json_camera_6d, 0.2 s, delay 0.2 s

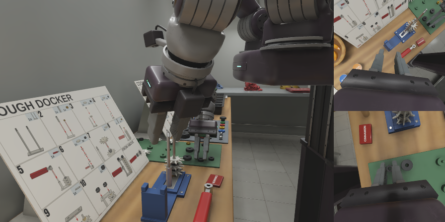R 115 153 762, -14 93 -33, -96 -4 29, 19. L -3 37 392, -21 74 64, 91 -9 41, 32. Base. Camera 326, -2 -98 -19
{"right": {"position": [0.115, 0.153, 0.762], "rotation": [-0.259, -0.353, -0.899, -0.956, -0.040, 0.291], "gripper": 0.019}, "left": {"position": [-0.003, 0.037, 0.392], "rotation": [-0.361, -0.670, 0.649, 0.908, -0.094, 0.408], "gripper": 0.032}, "base": [0.000, 0.000, 0.000]}

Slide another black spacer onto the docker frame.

{"right": {"position": [0.109, 0.092, 0.746], "rotation": [-0.259, -0.354, -0.899, -0.956, -0.041, 0.292], "gripper": 0.010}, "left": {"position": [-0.004, 0.037, 0.392], "rotation": [-0.361, -0.670, 0.649, 0.908, -0.093, 0.408], "gripper": 0.032}, "base": [0.000, 0.000, 0.000]}
